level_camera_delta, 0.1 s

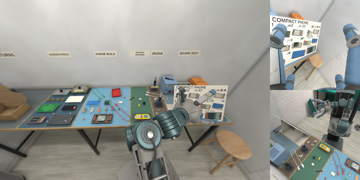R 305 341 300, 79 29 55, 51 19 -84, 160, tips 0 -93 158, 93 0 158, 0 93 158, -93 0 158. Camera 1499, 0 63 78, 100 0 0

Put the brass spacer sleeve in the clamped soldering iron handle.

Rt500504500i499500500m500499500r501500500
